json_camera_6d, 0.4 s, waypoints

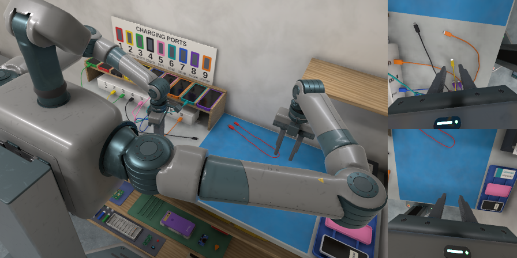R 309 84 1027, -6 73 68, 88 36 -31, 40. L -150 38 1311, -6 73 68, -23 65 -72, 40. Base. Camera 1839, 6 -73 -68
{"right": {"position": [0.309, 0.084, 1.027], "rotation": [0.475, -0.577, 0.664, 0.878, 0.364, -0.312], "gripper": 0.040}, "left": {"position": [-0.150, 0.038, 1.311], "rotation": [0.970, 0.205, -0.130, -0.234, 0.649, -0.724], "gripper": 0.040}, "base": [0.000, 0.000, 0.000]}

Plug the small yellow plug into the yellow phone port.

{"right": {"position": [0.309, 0.084, 1.027], "rotation": [0.469, -0.583, 0.664, 0.881, 0.359, -0.307], "gripper": 0.040}, "left": {"position": [-0.153, 0.060, 1.329], "rotation": [0.970, 0.204, -0.130, -0.234, 0.649, -0.724], "gripper": 0.021}, "base": [0.000, 0.000, 0.000]}
